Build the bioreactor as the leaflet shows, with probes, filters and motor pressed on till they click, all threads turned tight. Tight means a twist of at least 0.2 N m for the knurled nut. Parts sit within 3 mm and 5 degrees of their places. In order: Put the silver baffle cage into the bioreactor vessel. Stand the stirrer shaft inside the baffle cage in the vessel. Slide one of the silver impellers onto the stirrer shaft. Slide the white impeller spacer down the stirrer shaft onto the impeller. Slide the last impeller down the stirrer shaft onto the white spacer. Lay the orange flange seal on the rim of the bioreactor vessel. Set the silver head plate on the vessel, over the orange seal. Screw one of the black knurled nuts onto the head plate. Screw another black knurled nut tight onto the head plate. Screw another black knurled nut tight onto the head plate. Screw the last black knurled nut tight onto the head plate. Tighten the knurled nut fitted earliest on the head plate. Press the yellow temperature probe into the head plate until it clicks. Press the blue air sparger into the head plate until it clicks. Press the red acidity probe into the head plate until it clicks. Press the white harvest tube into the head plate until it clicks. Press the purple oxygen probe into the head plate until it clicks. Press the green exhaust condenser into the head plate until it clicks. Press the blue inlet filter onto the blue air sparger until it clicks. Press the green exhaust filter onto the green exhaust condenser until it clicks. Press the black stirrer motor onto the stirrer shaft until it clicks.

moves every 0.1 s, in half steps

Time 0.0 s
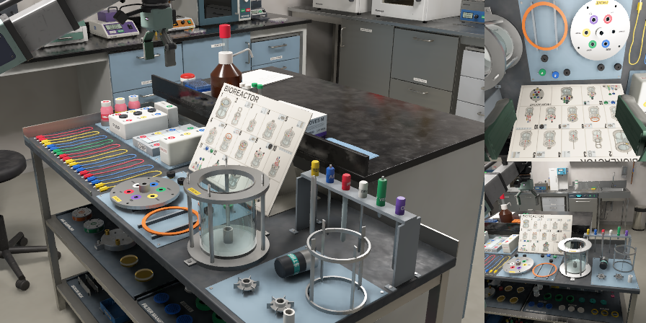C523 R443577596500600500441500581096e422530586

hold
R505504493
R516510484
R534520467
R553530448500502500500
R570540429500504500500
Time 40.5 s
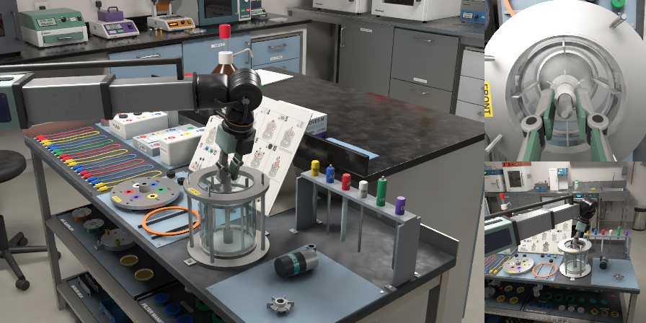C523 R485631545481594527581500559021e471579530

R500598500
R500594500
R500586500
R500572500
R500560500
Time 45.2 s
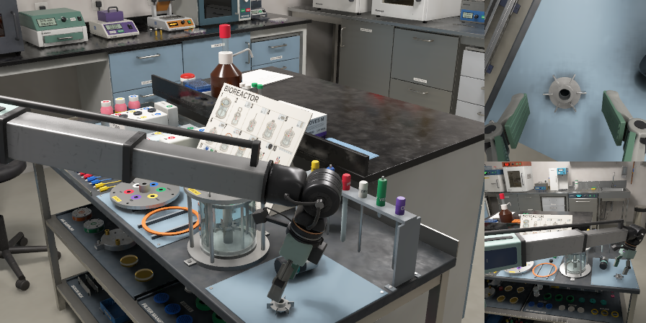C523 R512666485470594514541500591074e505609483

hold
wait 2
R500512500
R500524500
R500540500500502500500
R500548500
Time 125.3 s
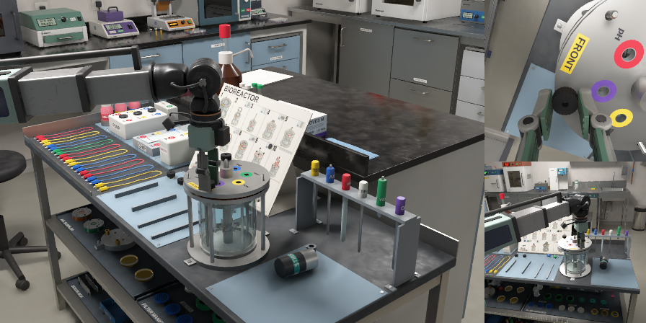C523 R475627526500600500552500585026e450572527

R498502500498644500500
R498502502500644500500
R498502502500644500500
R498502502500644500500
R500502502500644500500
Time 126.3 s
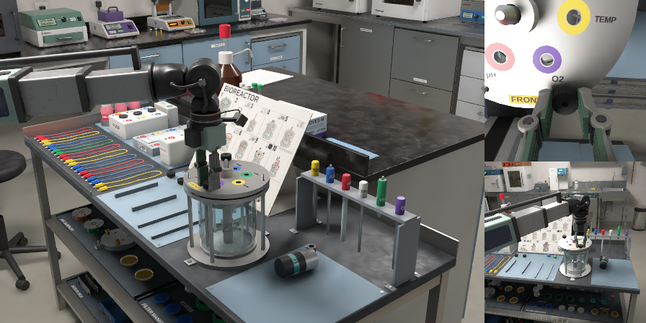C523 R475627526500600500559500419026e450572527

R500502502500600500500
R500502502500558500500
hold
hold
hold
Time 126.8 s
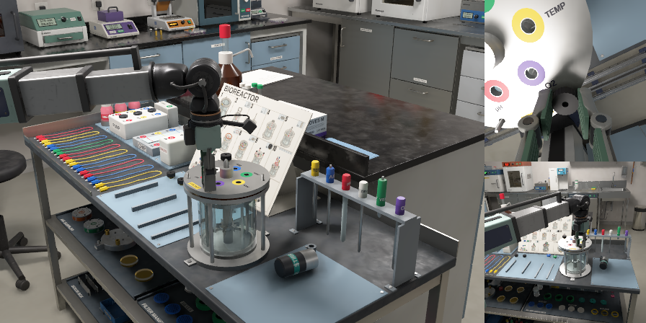C523 R475627526500600500519500402026e450572527

hold
R500502500500454500510
R500502500500408500500
R500502500500368500500
R500502502500352500500
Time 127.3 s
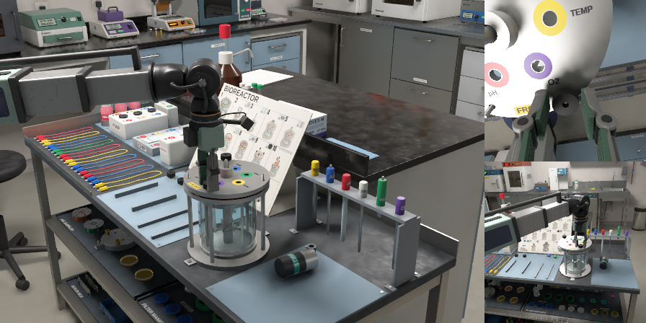C523 R475627526500600500544500410033e450572527

R500500500500348500500
R500498500500348500500
R500500500500346500500
R500500500500346502500
R500500500500346502500
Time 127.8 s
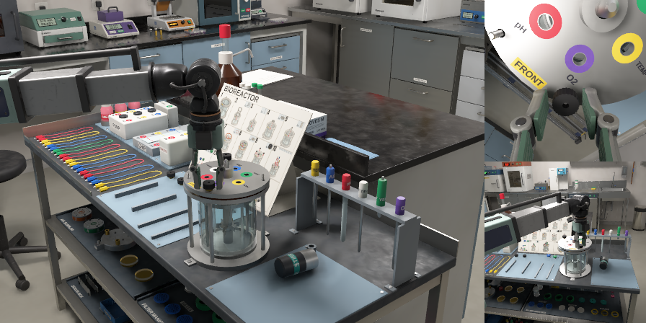C523 R475627526500600500600500503036e450572527

R500500500500348500500
R500500500500348500500
R500500500500348500500
R500500500500346500500
R500500500500346500500
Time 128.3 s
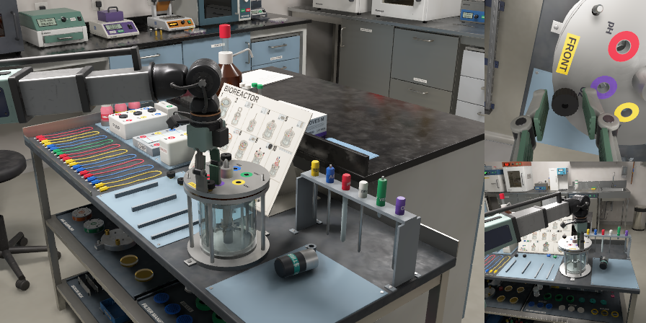C523 R475627526500600500548500588036e450572527

R500500500500346500500
R500500500500348500500
R500500500500348500500
R500500500500348500500
R500500500500346500500
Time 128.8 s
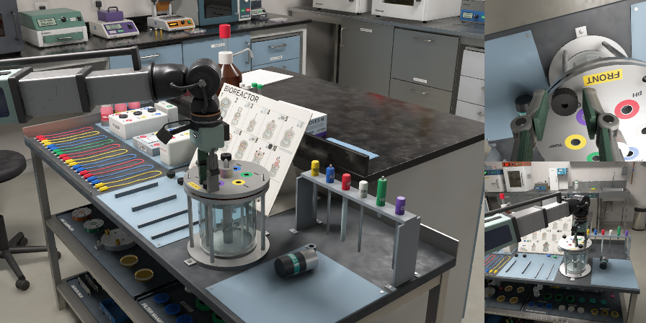C523 R475627526500600500448500585036e450572527

R500500500500346500500
R500500500500346500500
R500500500500348500500
R500500500500348500500
R500500500500348500500
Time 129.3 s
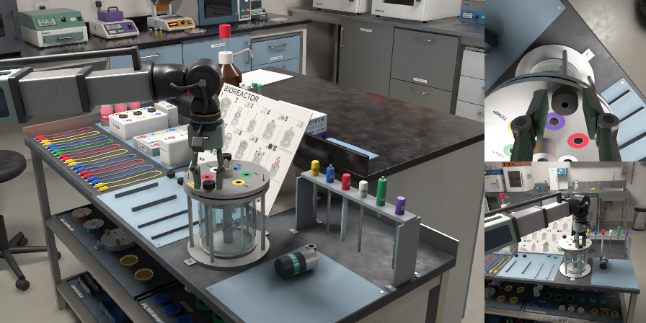C523 R475627526500600500400500498036e450572527

R500500500500346500500
R500500500500346500500
R500500500500346500500
R500500500500362500464
R500500500500440500500
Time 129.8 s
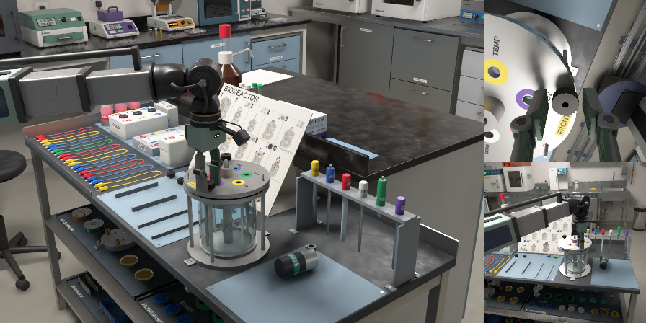C523 R475627526500600500443500418036e450572527

R500500500500532500500
R500500500500604500500
R500500500500638500500
R500500500500648500500
R500500500500652500500
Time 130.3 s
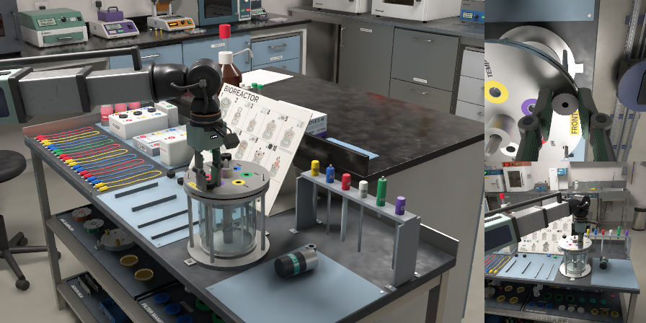C523 R475627526500600500421500439026e450572527

R500500500500654500500
R500500500498654500500
R500500500498654500500
R500500500500652500500
R500500500500652500500
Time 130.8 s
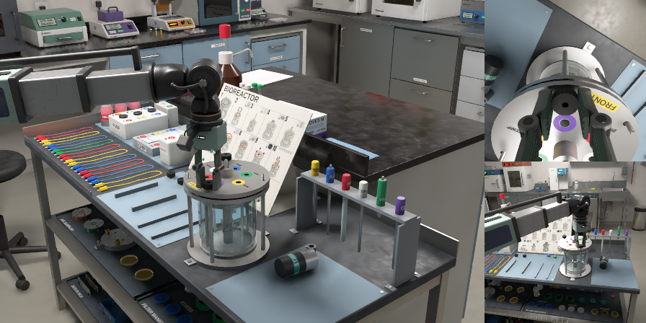C523 R475627526500600500412500548026e450572527

R498500500500652500500
R498500500500654500500
R498500500500654500500
R498500500500654500500
R498500500500654500500
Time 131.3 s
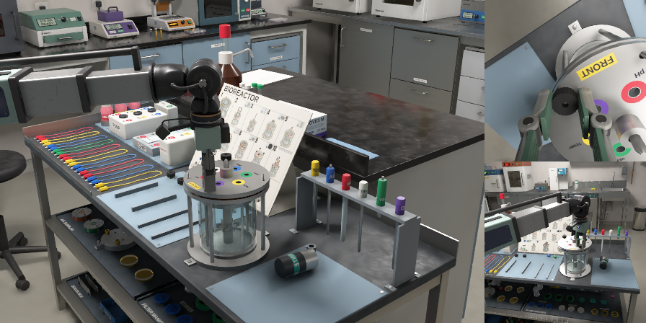C523 R475627526500600500497500600026e450572527

R498500500500654500500
R498500500500652500500
R498500500500652500500
R498500502500652500500
R498500502500654500500
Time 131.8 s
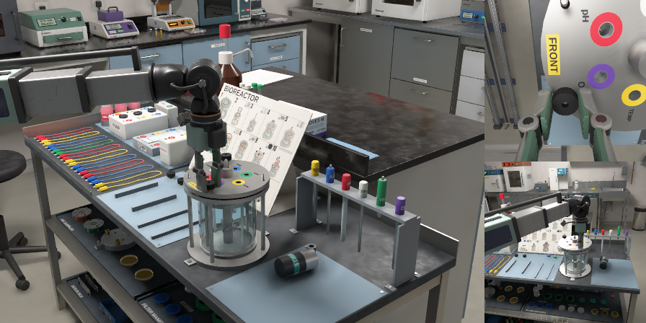C523 R475627526500600500579500561026e450572527

R498500502500654500500
R498500502500654500500
R500500502500652500500
R500500502500652500500
R500500502500652500500
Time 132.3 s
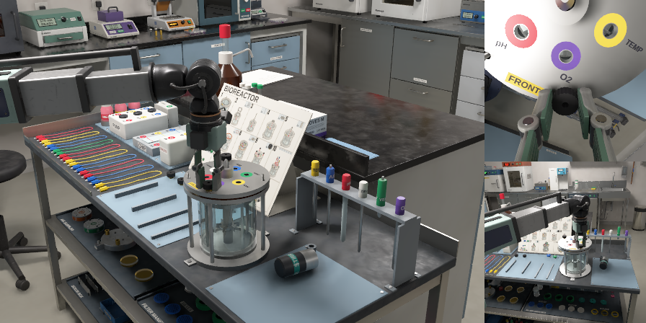C523 R475627526500600500588500453026e450572527

R500500502500654500500
R500500502500646500500
R500500502500608500500
hold
hold
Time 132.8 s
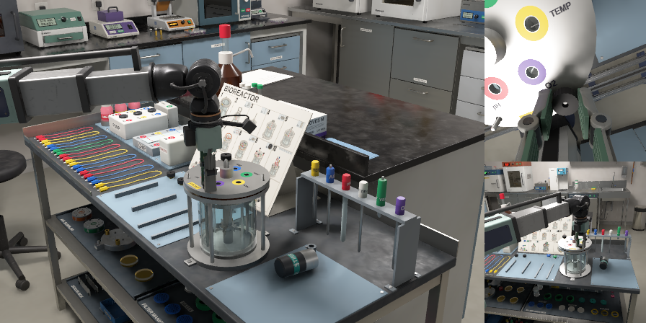C523 R475627526500600499524499403026e450572527

hold
hold
hold
R500500500502454500510
R500500500502408502500
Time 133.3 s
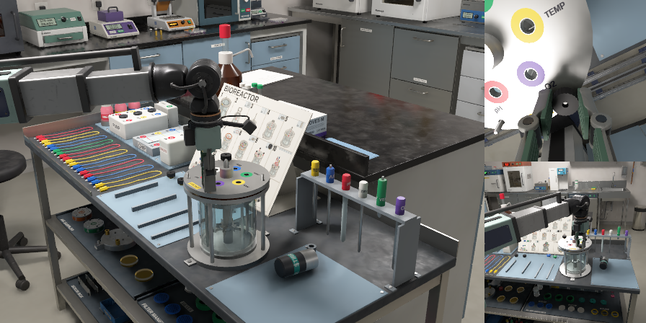C523 R475627526500600499522499402026e450572527

R500500500502368502500
R500500500500352502500
R500500500500348500500
R500500500500348500500
R500500500500348500500
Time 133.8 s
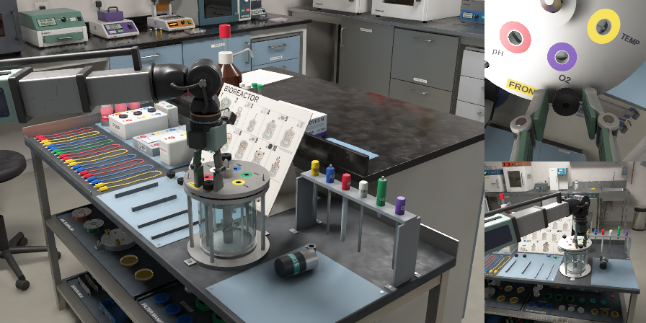C523 R475627526500600500592500462036e450572527

R500500500500348500500
R500500500500346500500
R500500500500346500500
R500500500500346500500
R500500500500348500500
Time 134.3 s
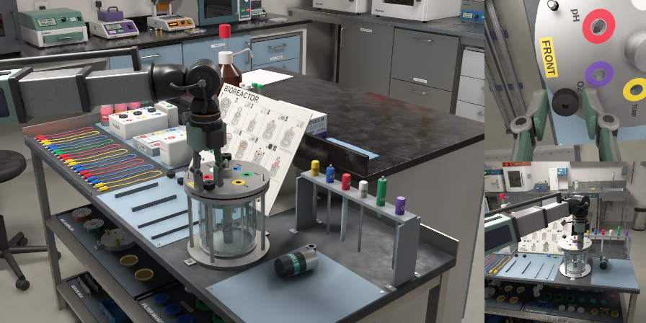C523 R475627526500600500585500552036e450572527

R500500500500348502500
R500500500500348502500
R500500500500346500500
R500500500500346500500
R500500500500346500500
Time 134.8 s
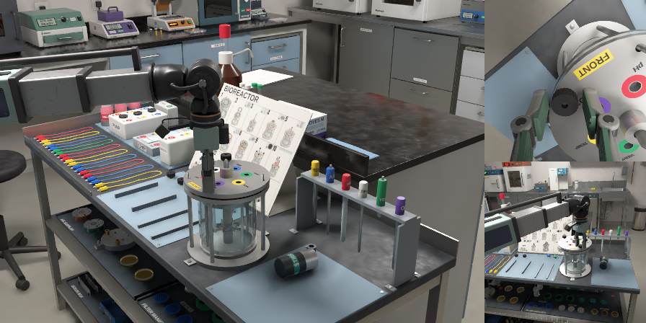C523 R475627526500600500487500599036e450572527

R500500500500348500500
R500500500500348500500
R500500500500348500500
R500500500500346500500
R500500500500346500500
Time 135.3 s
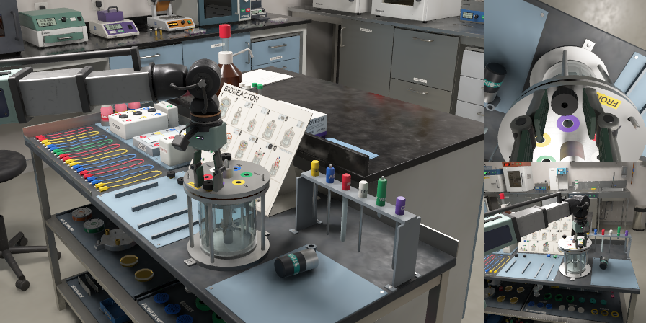C523 R475627526500600500412500548036e450572527

R500500500500346500500
R500500500500348500500
R500500500500348500500
R500500500500348500500
R500500500500346500500
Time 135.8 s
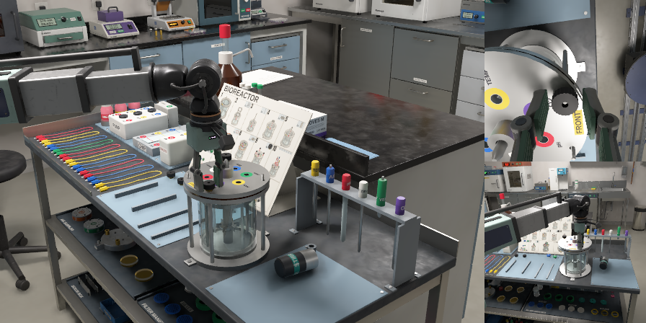C523 R475627526500600500420500439036e450572527

R500500500500362500464
R500500500500440500500
R500500500500530500500
R500500500500604500500
R500500500500638500500
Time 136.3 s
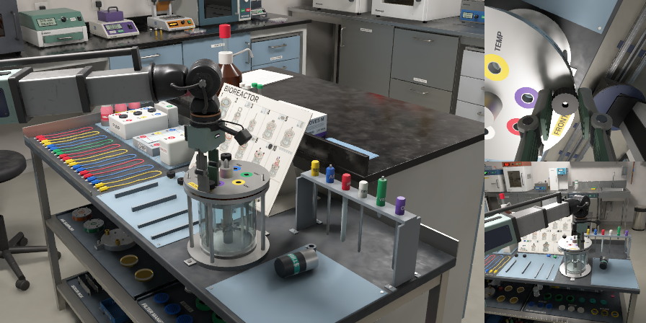C523 R475627526500600500442500418026e450572527

R500500500500650500500
R500500500500652500500
R500500500500652500500
R500500500500652500500
R500500500500652500500
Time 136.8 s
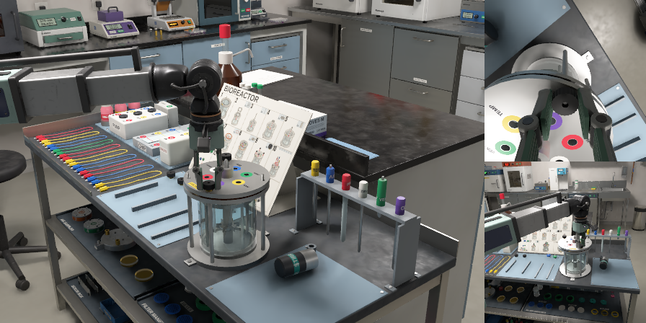C523 R475627526500600500400500507026e450572527

R500500500500654500500
R500500500500654500500
R498500500500654500500
R498500500500654500500
R498500500500654500500
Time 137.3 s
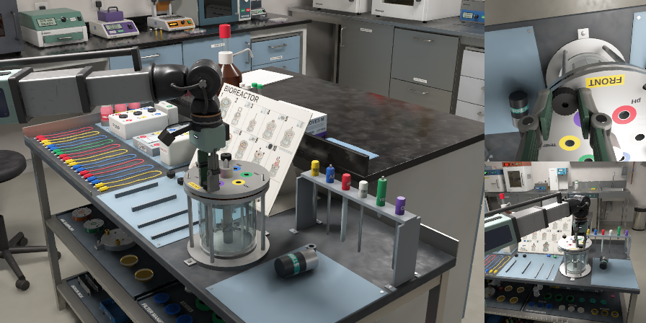C523 R475627526500600500457500590026e450572527

R498500500500652500500
R498500500498652500500
R498500500498652500500
R498500500500654500500
R498500500500654500500
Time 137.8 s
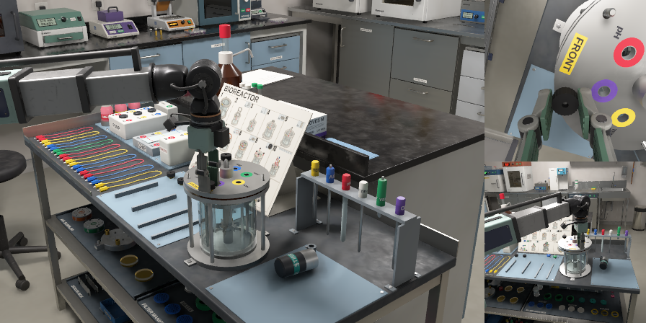C523 R475627526500600500547500588026e450572527

R498500502500654500500
R498500502500652500500
R498500502500652500500
R498500502500652500500
R500500502500654500500
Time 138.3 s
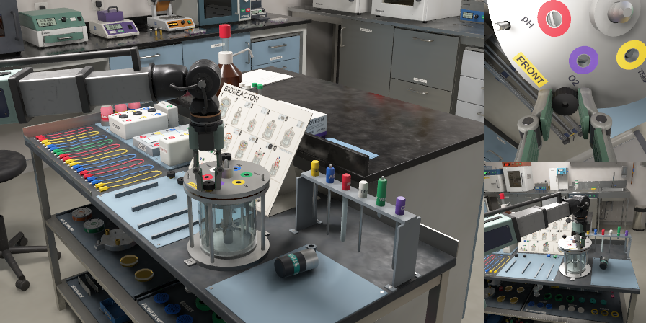C523 R475628526500600500600500493026e450573527

R500500502500654500500
R500500502500654500500
R500500502500654500500
R500500502500646500500
R500500502502606500500
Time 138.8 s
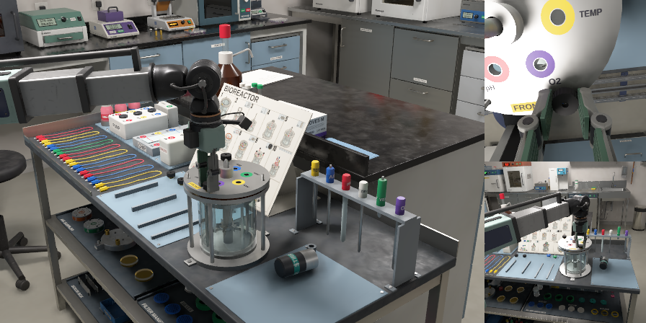C523 R475628526500600499544499410026e450573527

R500500502502560500500
hold
hold
hold
hold
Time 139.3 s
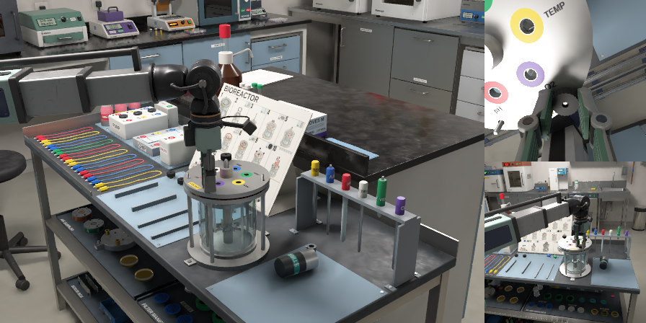C523 R475628526500600499519499402026e450573527

R500500500500454500510
R500500500500408500500
R500500500502368500500
R500500500502352502500
R500500500500348502500
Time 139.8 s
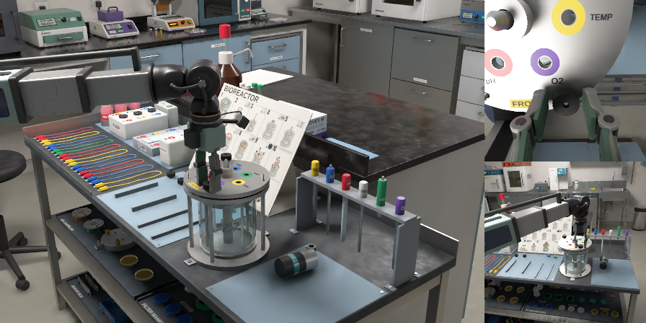C523 R475628526500600500569500428036e450573527

R500500500500348500500
R500500500500348500500
R500500500500346500500
R500500500500346500500
R500500500500346500500
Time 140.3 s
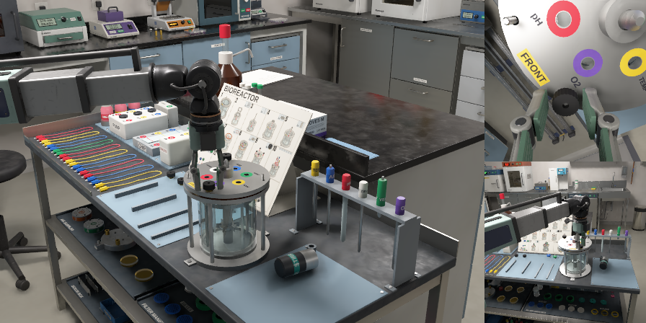C523 R475628526500600500597500524036e450573527

R500500500500348500500
R500500500500348500500
R500500500500348500500
R500500500500346500500
R500500500500346500500
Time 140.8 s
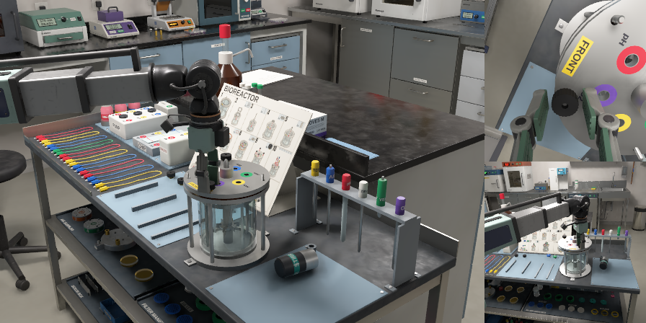C523 R475628526500600500529500596036e450573527

R500500500500346500500
R500500500500348500500
R500500500498348500500
R500500500498348500500
R500500500498346500500
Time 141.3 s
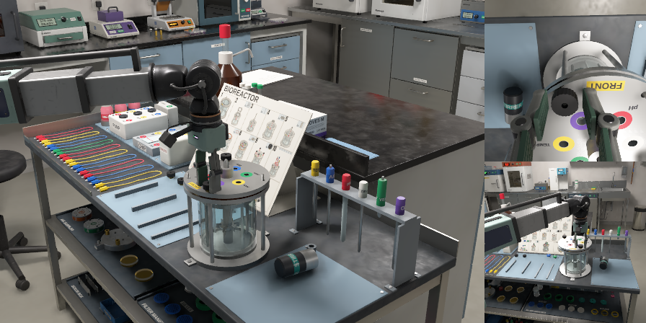C523 R475628526500600500431500573036e450573527

R500500500500346500500
R500500500500346502500
R500500500500348502500
R500500500500348500500
R500500500500348500500
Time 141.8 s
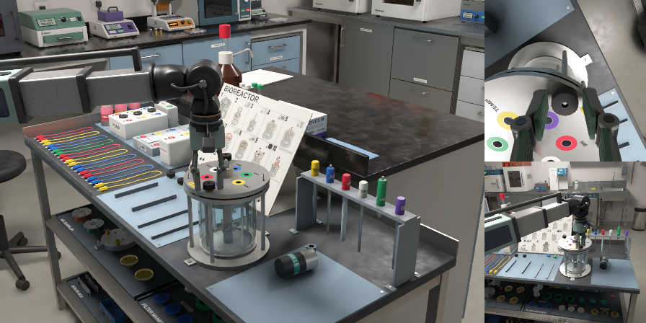C523 R475628526500600500403500477036e450573527

R500500500500346500500
R500500500500346500500
R500500500500362500464
R500500500500440500500
R500500500500530500500
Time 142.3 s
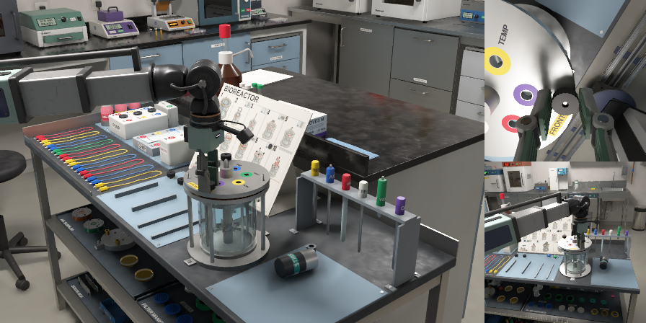C523 R475628526500600500458500409028e450573527

R500500500500604500500
R500500500500638500500
R500500500500650500500
R500500500500652500500
R500500500500654500500
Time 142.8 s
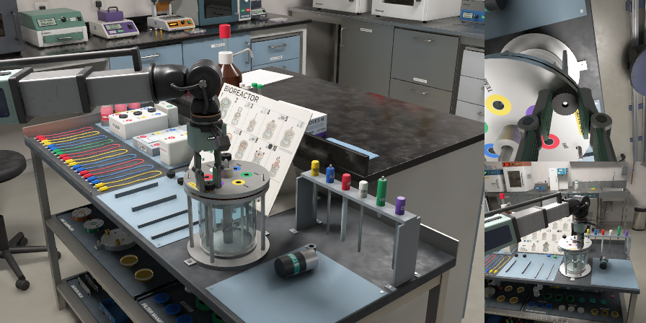C523 R475628526500600500406500466026e450573527

R500500500500654500500
R500500500500654500500
R500500500500652500500
R498500500500652500500
R498500500500652500500
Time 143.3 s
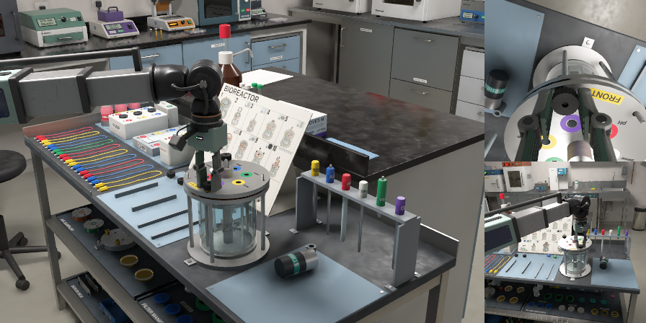C523 R475628526500600500417500556026e450573527

R498500500500654500500
R498500500498654500500
R498500500498654500500
R498500500498652500500
R498500500498652500500
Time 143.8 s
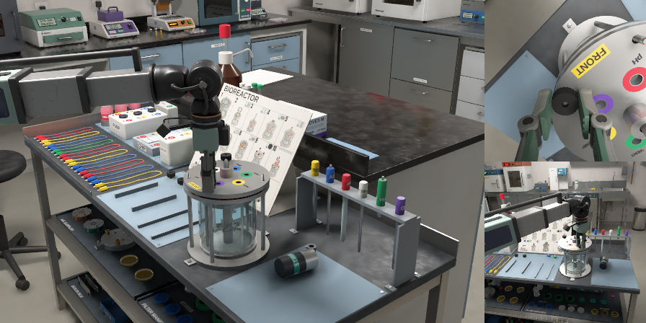C523 R475628526500600500518500598026e450573527

R498500500498652500500
R498500500498654500500
R498500502498654500500
R498500502500654500500
R498500502500652500500
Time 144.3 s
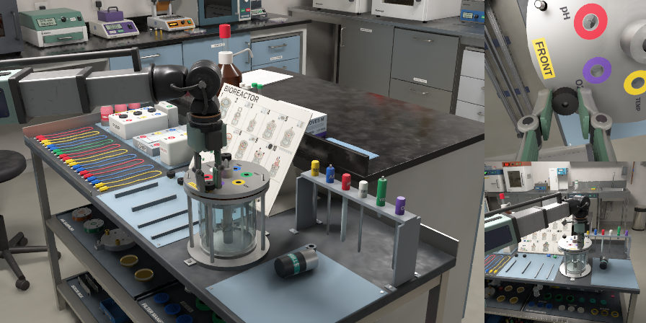C523 R475628526500600500594500534026e450573527

R498500502500652500500
R498500502500652500500
R500500502500654500500
R500500502500654500500
R500500502500654500500
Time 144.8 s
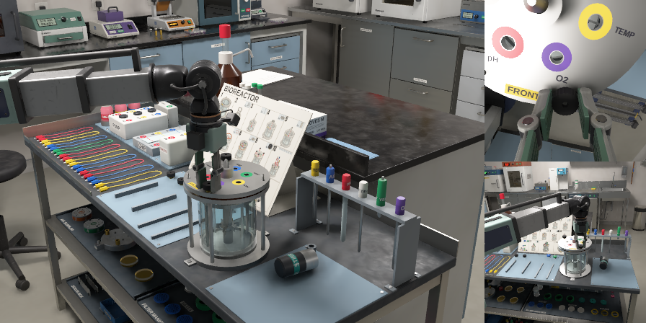C523 R475628526500600500576500435026e450573527

R500500502500646500500
R500500502500606500500
R500500502500562500500
hold
hold
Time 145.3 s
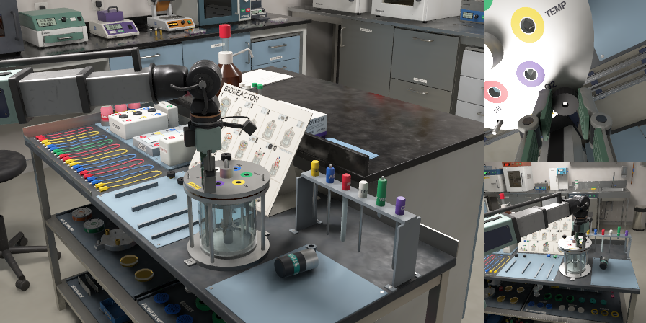C523 R475628526500600499519500402026e450573527

hold
hold
R500500500500452500510
R500500500500406500500
R500500502500368500500
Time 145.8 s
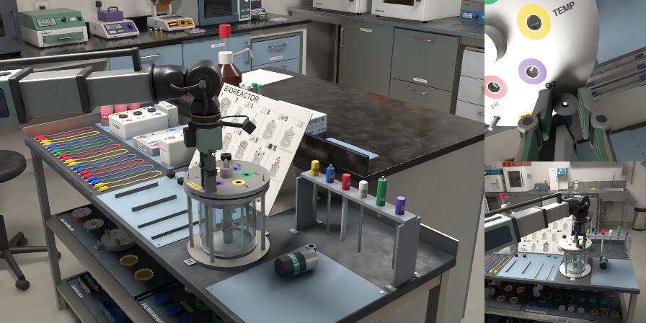C523 R475628526500600499528500404026e450573527

R500500500500354500500
R500500500500350500500
R500500500500348500500
R500500500500348502500
R500500500500348502500
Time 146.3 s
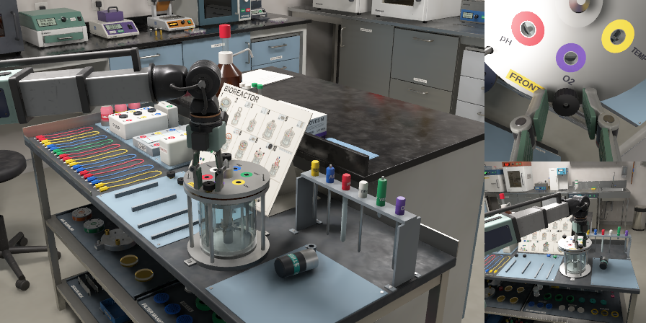C523 R475628526500600500598500481036e450573527

R500500500500348502500
R500500500500348500500
R500500500500350500500
R500500500500350500500
R500500500500350500500
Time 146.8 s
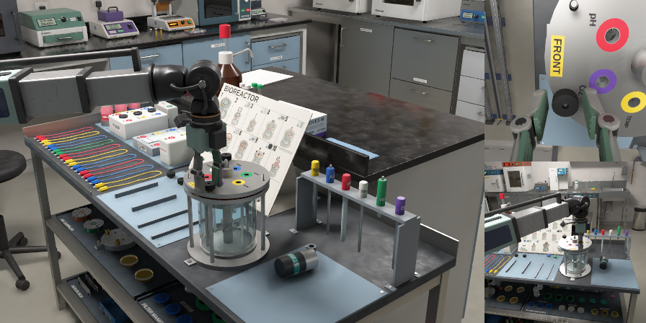C523 R475628526500600500574500567036e450573527

R500500500500348500500
R500500500500348500500
R500500500500348502500
R500500500500348502500
R500500500500348500500
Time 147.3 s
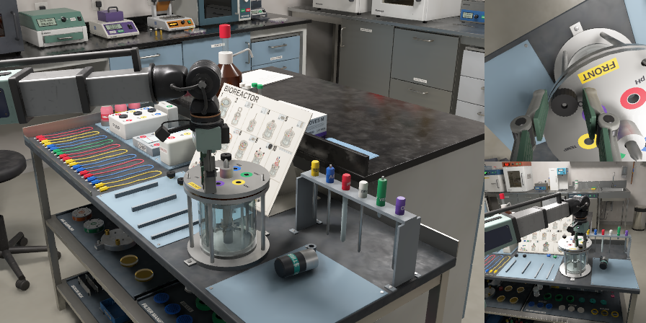C523 R475628526500600500470500595036e450573527

R500500500500348500500
R500500500500348500500
R500500500500350500500
R500500500500350500500
R500500500500348500500
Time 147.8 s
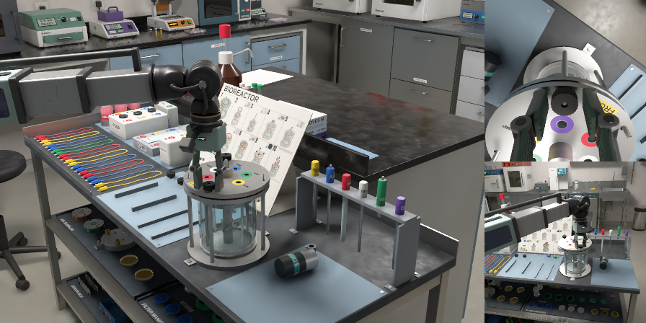C523 R475628526500600500403500523036e450573527

R500500500500364500464
R500500500500440500500
R500500500500530500500
R500500500500602500500
R500500500500636500500
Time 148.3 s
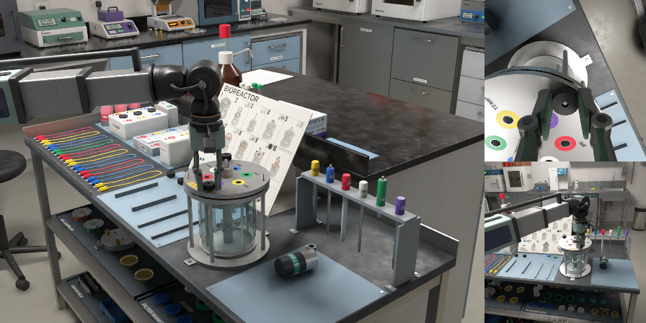C523 R475628526500600500401500484026e450573527

R500500500500648500500
R500500500500650500500
R498500500500652500500
R498500500500652500500
R498500500500652500500
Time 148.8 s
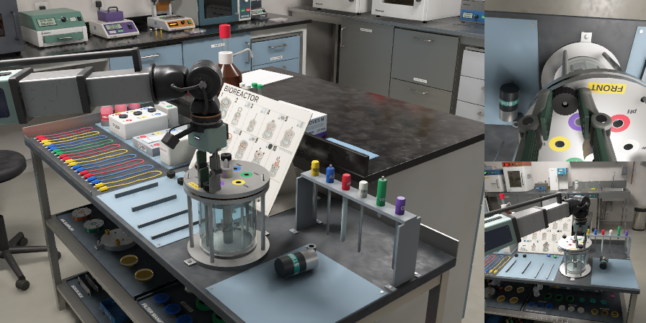C523 R475628526500600500442500581026e450573527

R498500500500650500500
R498500500500650500500
R498500500500652500500
R498500500500652500500
R498500500500652500500
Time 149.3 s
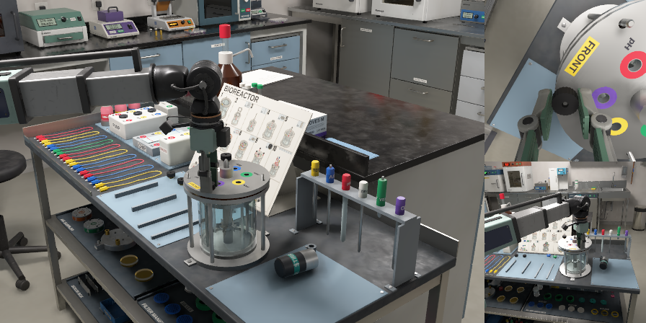C523 R475628526500600500539500592026e450573527

R498500502500652500500
R500500500500490500500
hold
hold
hold
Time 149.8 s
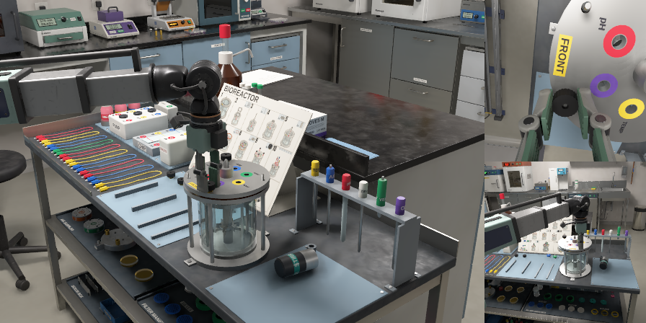C523 R475628526500600500560500580024e450573527

hold
R502500500500514500500
R502500500500534500500
R502500498500536500500
hold
